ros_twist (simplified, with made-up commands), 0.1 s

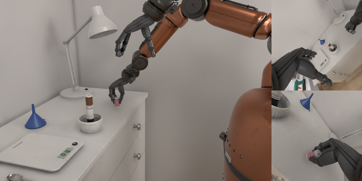R 651 -235 844, 0 -1 -100, 100 0 0, 11, tips 13 27 105, 18 50 106, 3 51 106, -11 44 102. L 475 38 1109, 0 0 -100, -100 0 0, 81, tips 13 10 103, 18 -89 104, 3 -89 105, -11 -90 102. Camera 264 737 1230, 28 -91 -31, -96 -29 -1

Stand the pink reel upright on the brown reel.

right_twist: {linear: {x: 0.018, y: 0.138, z: 0.157}, angular: {x: 0.00, y: 0.00, z: 0.00}}
right_gripper: {position: 0.000}
right_thumb: {thumb_x: 0.000, thumb_y: 0.000, thumb_z: 0.000}
right_index: {index_x: 0.000, index_y: 0.000, index_z: 0.000}
right_middle: {middle_x: 0.000, middle_y: 0.000, middle_z: 0.000}
right_ring: {ring_x: 0.000, ring_y: 0.000, ring_z: 0.000}
left_twist: {linear: {x: 0.000, y: 0.000, z: 0.000}, angular: {x: 0.00, y: 0.00, z: 0.00}}
left_gripper: {position: 0.081}
left_thumb: {thumb_x: 0.000, thumb_y: 0.000, thumb_z: 0.000}
left_index: {index_x: 0.000, index_y: 0.000, index_z: 0.000}
left_middle: {middle_x: 0.000, middle_y: 0.000, middle_z: 0.000}
left_ring: {ring_x: 0.000, ring_y: 0.000, ring_z: 0.000}
